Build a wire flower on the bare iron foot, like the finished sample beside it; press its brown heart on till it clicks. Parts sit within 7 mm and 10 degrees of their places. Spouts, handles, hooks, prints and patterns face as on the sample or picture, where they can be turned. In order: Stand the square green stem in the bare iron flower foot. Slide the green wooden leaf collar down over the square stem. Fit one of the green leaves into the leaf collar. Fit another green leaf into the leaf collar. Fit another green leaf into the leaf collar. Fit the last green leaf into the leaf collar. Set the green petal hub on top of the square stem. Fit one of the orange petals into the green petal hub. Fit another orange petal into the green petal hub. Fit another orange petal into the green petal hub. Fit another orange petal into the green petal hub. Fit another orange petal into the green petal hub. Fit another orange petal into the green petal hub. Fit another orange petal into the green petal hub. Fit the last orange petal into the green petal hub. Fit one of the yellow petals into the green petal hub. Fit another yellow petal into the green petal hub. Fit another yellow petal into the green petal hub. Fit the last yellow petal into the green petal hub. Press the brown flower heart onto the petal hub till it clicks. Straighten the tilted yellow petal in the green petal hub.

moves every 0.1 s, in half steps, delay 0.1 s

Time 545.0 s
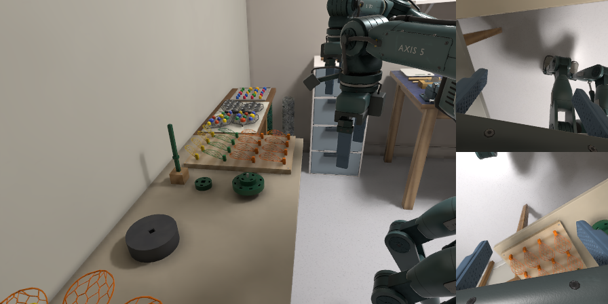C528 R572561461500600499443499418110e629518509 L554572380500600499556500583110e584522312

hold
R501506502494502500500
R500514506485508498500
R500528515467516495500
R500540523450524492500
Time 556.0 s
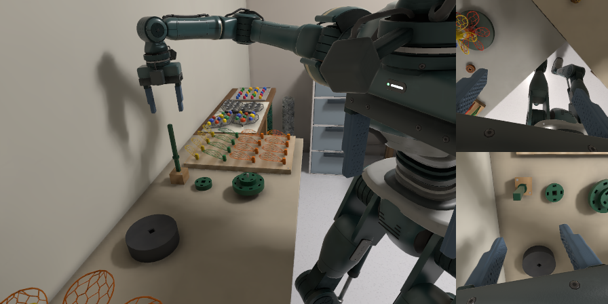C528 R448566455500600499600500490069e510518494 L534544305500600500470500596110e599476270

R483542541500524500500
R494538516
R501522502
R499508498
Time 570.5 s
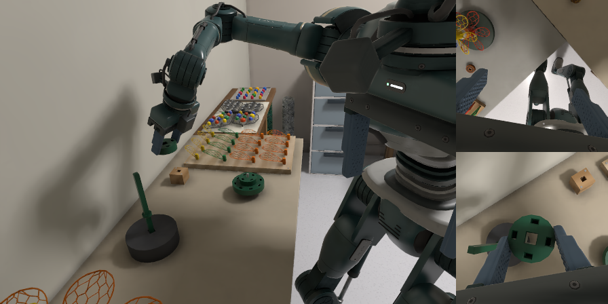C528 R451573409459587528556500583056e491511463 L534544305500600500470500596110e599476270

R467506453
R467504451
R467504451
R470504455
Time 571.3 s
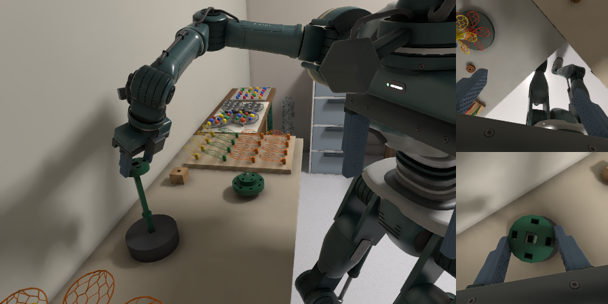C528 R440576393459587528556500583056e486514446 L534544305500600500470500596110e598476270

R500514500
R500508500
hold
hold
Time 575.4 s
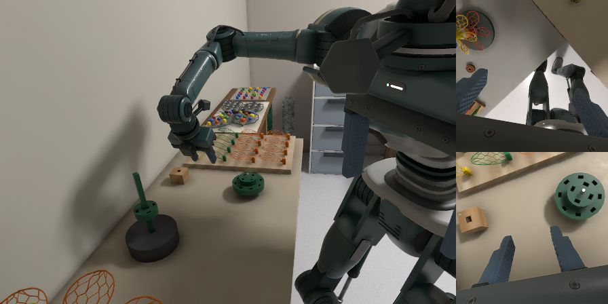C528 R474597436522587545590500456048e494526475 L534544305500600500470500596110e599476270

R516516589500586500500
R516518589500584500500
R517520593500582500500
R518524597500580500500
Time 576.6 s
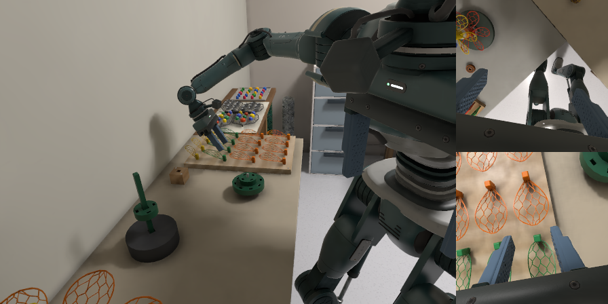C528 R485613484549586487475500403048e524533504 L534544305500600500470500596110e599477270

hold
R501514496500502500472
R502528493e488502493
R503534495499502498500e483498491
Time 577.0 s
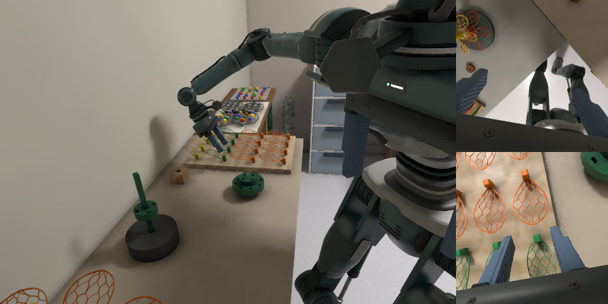C528 R485615483549586487474500403041e523533504 L534544305500600500470500596110e599476270

R503530497e487502491
R501526498
R502520499500500500489
R500512500
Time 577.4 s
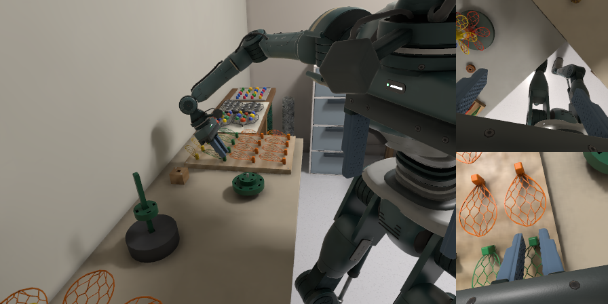C528 R486621482549586487474500404015e520534502 L534544305500600500470500596110e599476270

hold
hold
R500500500498500501497
R498484501
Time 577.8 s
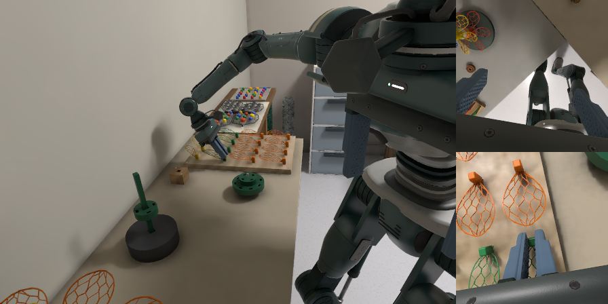C528 R486621482549586486474500404010e520534502 L534544305500600500470500596110e599476270

R497462497500498500500
R489454476501490502500
R479458450501476502500
R468458422500456500500
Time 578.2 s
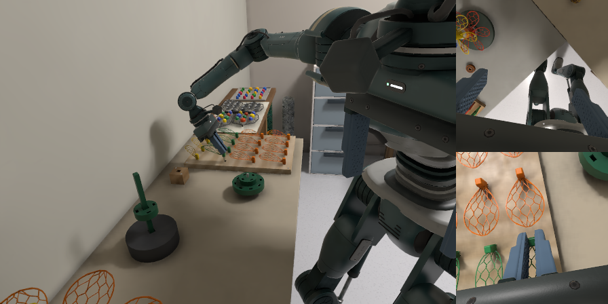C528 R484614479549586488479499402010e520532502 L534544305500600500470500596110e599476270

R464456400500440500500
R465456389501428502500e423484437
R468458386501420502500e420480428
R471460388499416502500e426480420
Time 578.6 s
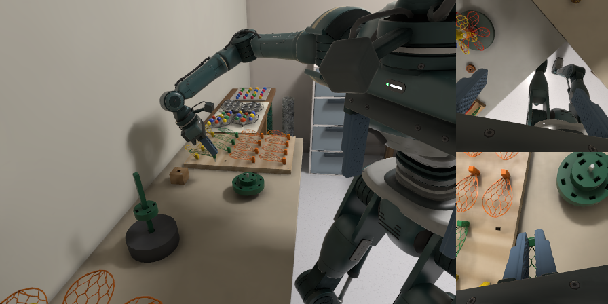C528 R478606461549587508517500401010e509531494 L534544305500600500470500596110e598476270

R471462390498414501500e433484415
R475464393498412501500e440482411
R476468392498412501500e448480409
R474468391497414503500e456482407
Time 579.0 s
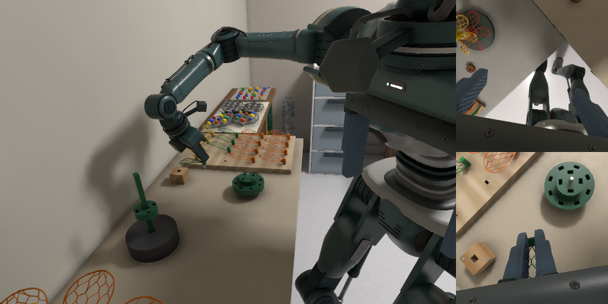C528 R471597435531587538578500437010e492525471 L534544305500600500470500596110e598476270

R473468387496414501500e464482406
R470470384496414501500e472478406
R462470378496414501500
R448472380498420501500
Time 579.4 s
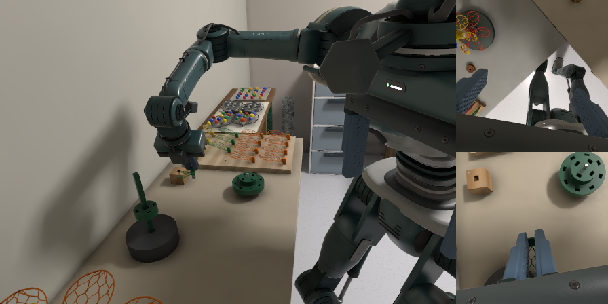C528 R465591411502588547600500497010e486521450 L534544305500600500470500596110e599476270

R434472388498426499500
R419478411498436499500
R415488438498450501500
R433508470498470501500e499506467
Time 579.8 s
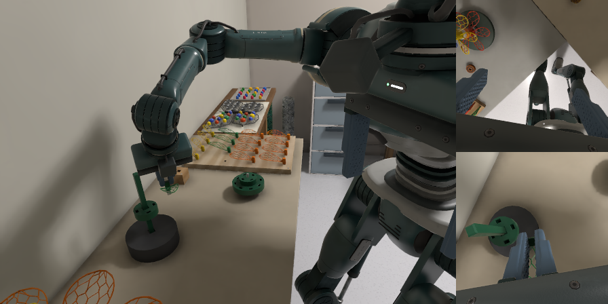C528 R450585389479589541589499546010e484520434 L534544305500600500470500596110e599476270

R458526494498486501500e498512486
R479538506e499514496
R490542509500498500500e499522502
R495524506e499516502
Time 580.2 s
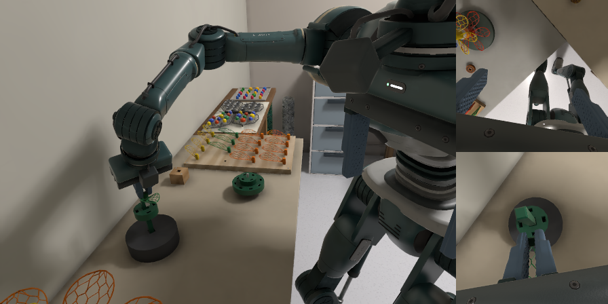C528 R443590387475589538583500555010e484522432 L534544305500600500470500596110e599476270

R497508503e501500502
Re501498502
hold
hold
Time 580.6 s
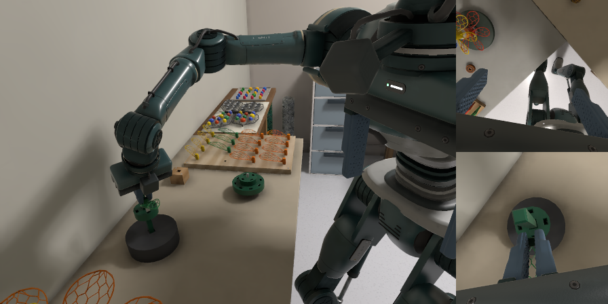C528 R442593387475589538583500556010e484524432 L534544305500600500470500596110e599476270

hold
hold
R501502502
R499504504
R498508507501500502500
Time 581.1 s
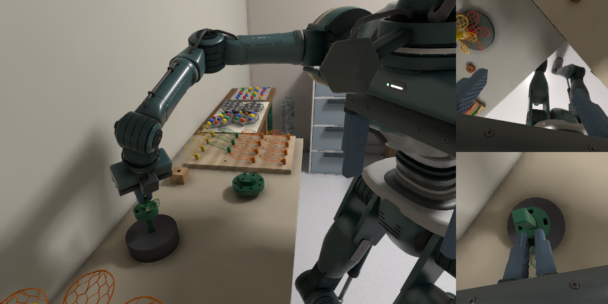C528 R442593388475589538583500555010e484524432 L534544305500600500470500596110e598476270

R497510505
R499510502
R500510500
R499510498
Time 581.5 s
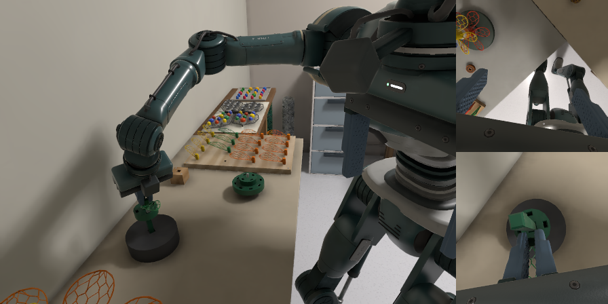C528 R441595389475589538583500555010e484525433 L534544305500600500470500596110e598476270

R500510500
R500512500
R500512500
R500508500
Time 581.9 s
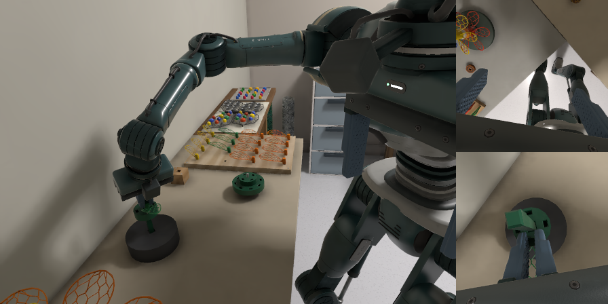C528 R441597389474589538583500555010e484526433 L534544305500600500470500596110e598476270

R500504500
hold
hold
R500500500
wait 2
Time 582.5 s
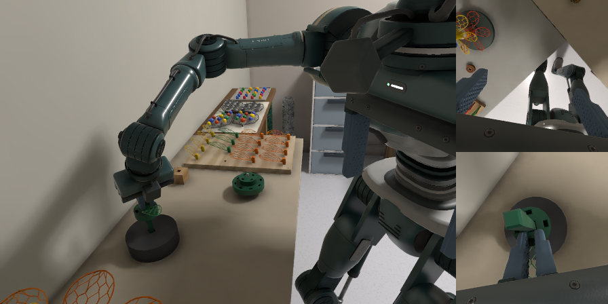C528 R441598388474589538583500555010e484527432 L534544305500600500470500596110e598476270

hold
R498500501500500500507
hold
hold
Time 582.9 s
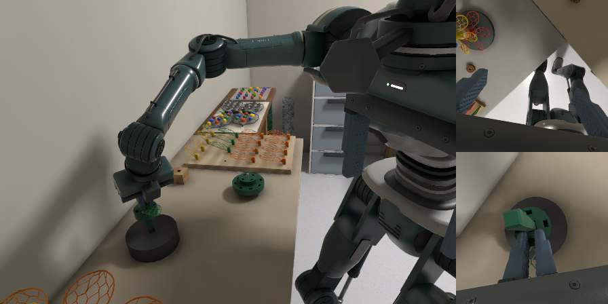C528 R441598389475589538583500555017e484527432 L534544305500600500470500596110e598476270

hold
R502494499
R505476494
R510458491500500500531
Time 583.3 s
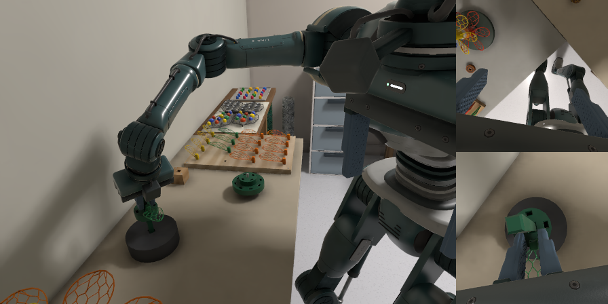C528 R442596388474589538583500555017e484526432 L534544305500600500470500596110e598476270

R521450487
R538452495500504500500
R567464514498516499500
R585474541498532499500e503478551
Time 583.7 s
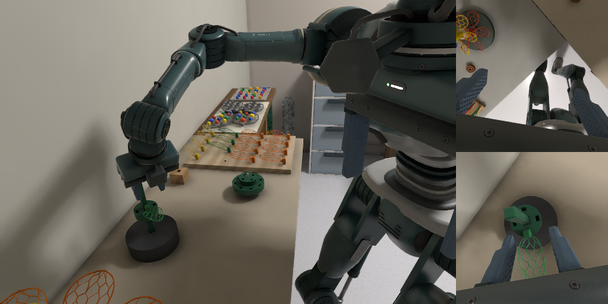C528 R448587387475589538584500554047e484521434 L534544305500600500470500596110e598476270

R588484578498546499500e506484577
R575492605497558497500e512492599
R563502621495568497500e520502611
R551508625493574498500e531506618
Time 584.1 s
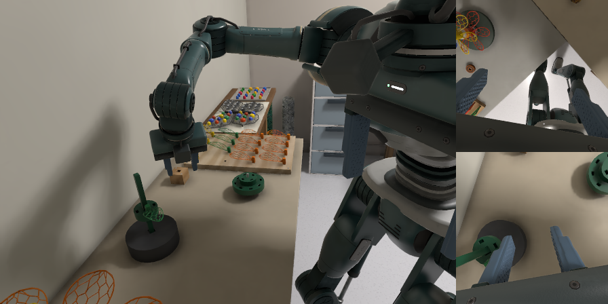C528 R465584404490590542598501521048e486518449 L534544305500600500470500596110e598476270

R546514626493578498500
R539518626494582500500
R535522625492584502500
R531524624492586502500
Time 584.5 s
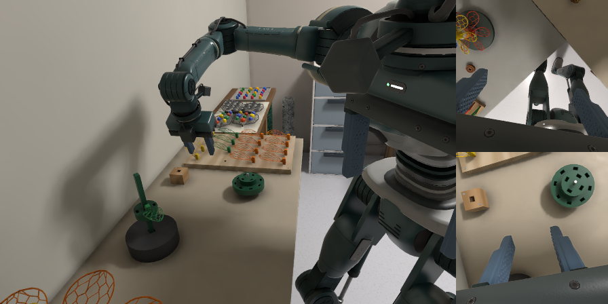C528 R475588433515593533590500457048e498522481 L534544305500600500470500596110e598476270

R528528621495584504500
R526532622495584506500
R525534620496582507500
R523534618498580507500
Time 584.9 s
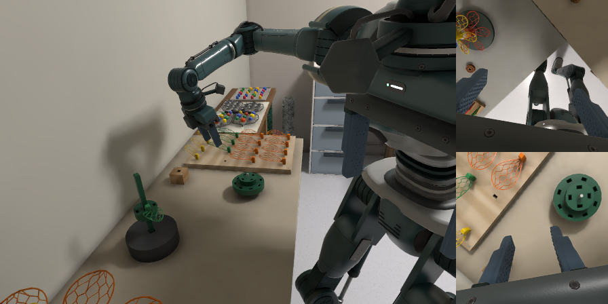C528 R480593456527595518555500417048e513526497 L534544305500600500470500596110e598476270

R523538618498576507500
R522542617500570506500
R524546618501566504500
R524546610501556504500e566512520
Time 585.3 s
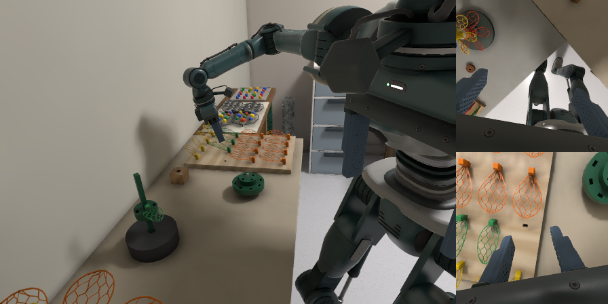C528 R485602481528596501503500400048e534530509 L534544305500600500470500596110e598476270

R523542593501542502500e551510512
R520540569501528502500e531510505
R510538535501514502500
R503534512
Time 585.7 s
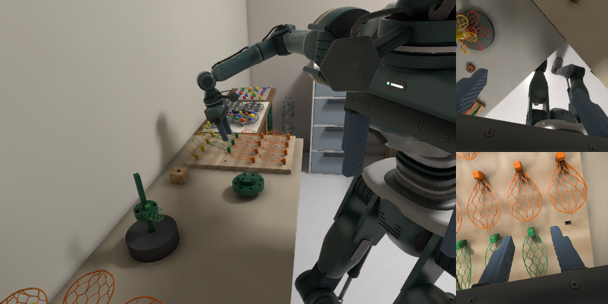C528 R490612498525597493474499403048e545532512 L534544305500600500470500596110e599476270

R500518500
hold
hold
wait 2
R500512500500500500472
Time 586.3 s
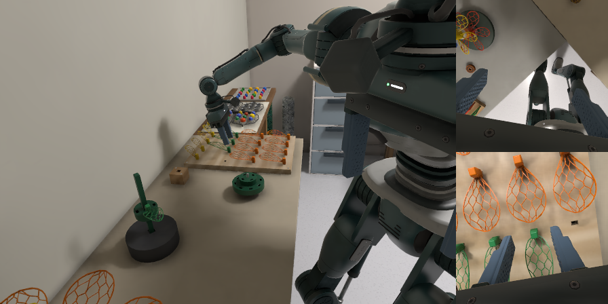C528 R490615498525597493474500403048e544532512 L534544305500600500470500596110e599476270

R501524498500502500500
R501528498
R502524499
R500520500
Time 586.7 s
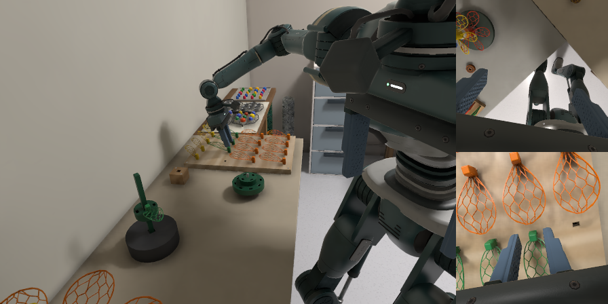C528 R490619498525597493473500404021e542532511 L534544305500600500470500596110e598476270

R500518500500500500489
R500512500
hold
hold
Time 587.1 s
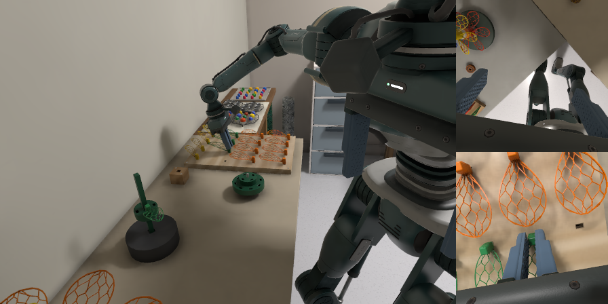C528 R490622498525597493473500404010e540532511 L534544305500600500470500596110e598476270

R500500500500500500497
R500482500
R496460495
R486448473
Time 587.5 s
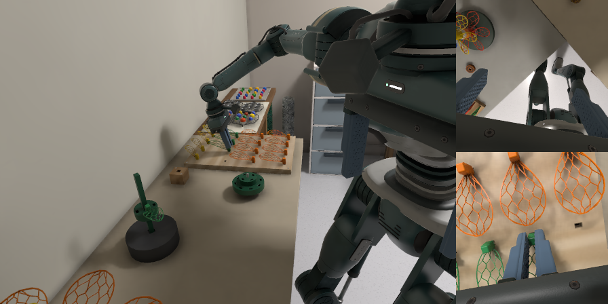C528 R490618498525597493473500404010e542532512 L534544305500600500470500596110e598476270

R473448445
R455446417500496500500
R441442401500492500500
R435440392501486502500
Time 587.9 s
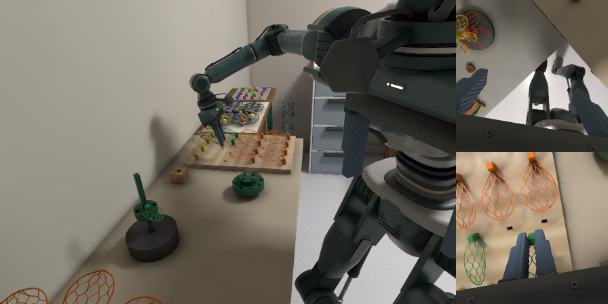C528 R481606482525597494476500403010e534531509 L534544305500600500470500596110e598476270

R431442393499480502500
R431446395499476502500e409476448
R429448396501474502500e404466437
R428448392501470502500e408468429
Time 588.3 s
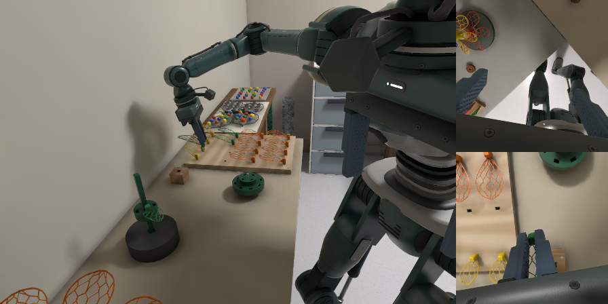C528 R469595463525597498490500401010e521528502 L534544305500600500470500596110e598476270

R428450392499468502500e409476417
R428454392499468502500e417480410
R429456394499468502500e422480400
R430458391499468502500e430482391
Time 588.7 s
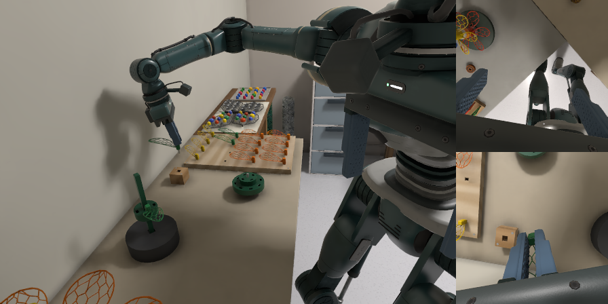C528 R451584437523597504516500401010e498521480 L534544305500600500470500596110e598476270

R429460387499468502500e440486382
R430464385501470502500e448488367
R437470385501472502500e458494358
R449480392501474502500e474500362
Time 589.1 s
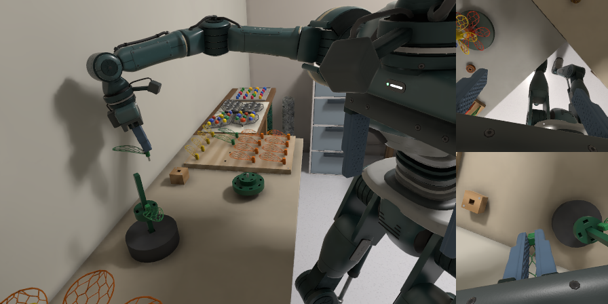C528 R437575413521597508538500407010e486518452 L534544305500600500470500596110e598476270

R457490398499478502500
R470504405499480502500
R489524414501484502500
R507548431501486502500
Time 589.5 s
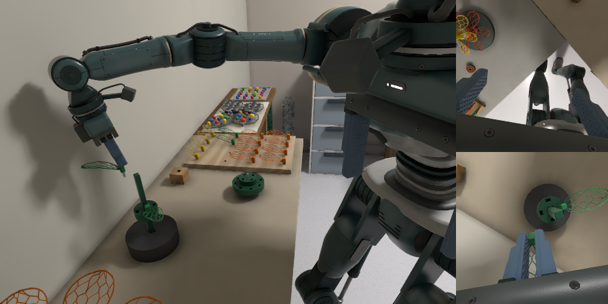C528 R431576393518598511551500414010e485522424 L534544305500600500470500596110e598476270

R517572466501490502500
R519576494498494501500
R514564506
R509540503
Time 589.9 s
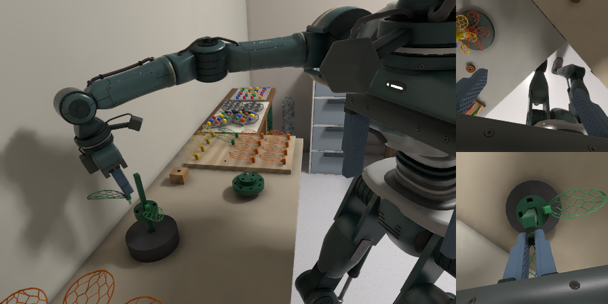C528 R434590389517598511555500417010e485529426 L534544305500600500470500596110e598476270

R504518501500500500500
hold
hold
hold
R502500499502500501500
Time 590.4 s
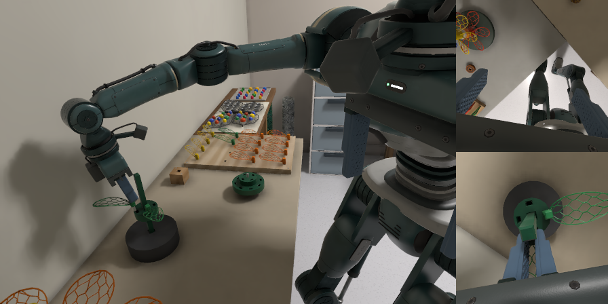C528 R434593389517598511555500417010e485530427 L534544305500600500470500596110e598476270

R504500499506500505500e500488500 Le498500501
R505502496508500506500
R507502496511500507500
R507504496508500506500
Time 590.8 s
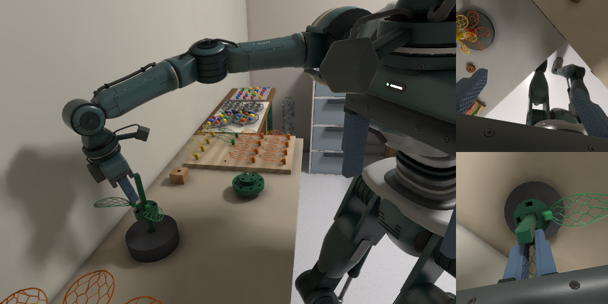C528 R435593388515598516555505417010e485528426 L534544305500600500470500596110e598476270

R504506499506500505500
R502510501
R500512500
R500512500
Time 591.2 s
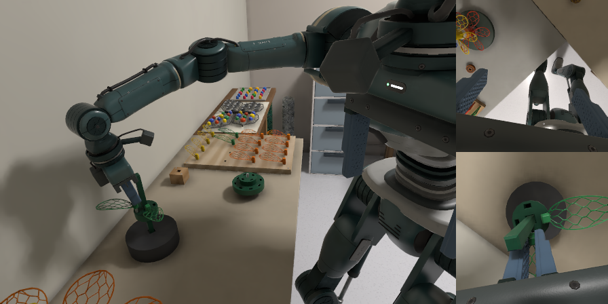C528 R436594388512597519555510417010e485528426 L534544305500600500470500596110e598476270

R500510500
R499510502
R499510502
R500510500
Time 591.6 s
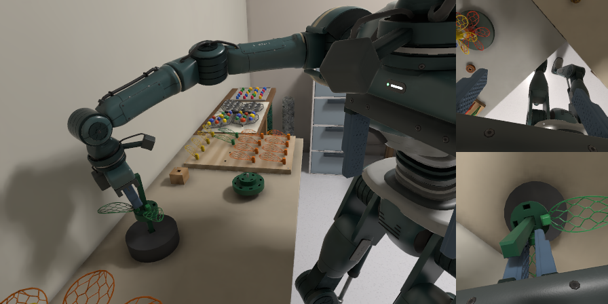C528 R436597388512597519555510417010e485530426 L534544305500600500470500596110e598476270

hold
hold
R500500500
hold
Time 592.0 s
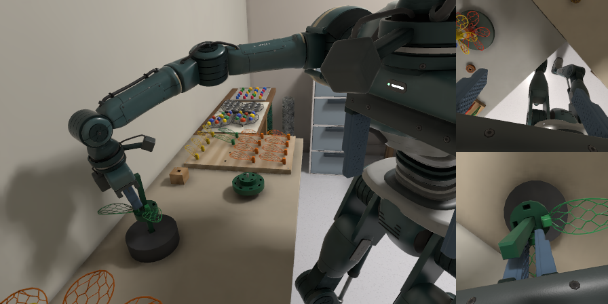C528 R436597388512597519555510417010e485530426 L534544305500600500470500596110e598476270

hold
hold
hold
hold
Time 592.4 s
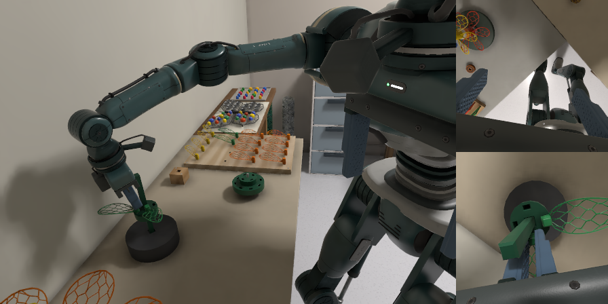C528 R436597388512597519555510417010e485530426 L534544305500600500470500596110e598476270

hold
hold
R500500500500500500507
hold
hold
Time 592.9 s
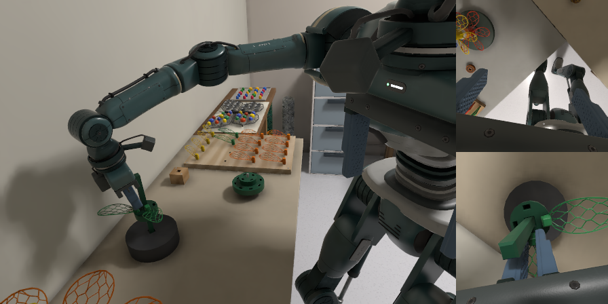C528 R436597388512597519555510417017e485530426 L534544305500600500470500596110e598476270

hold
R498488499
R493468496
R489440493500502500500
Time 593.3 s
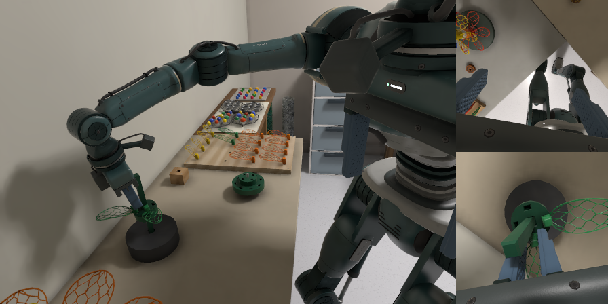C528 R436596388512597519555510417017e485530426 L534544305500600500470500596110e598476270

R485414492500506500500
R493404506500508500531
R509410531499512498500
R527430563499516496500e499450588
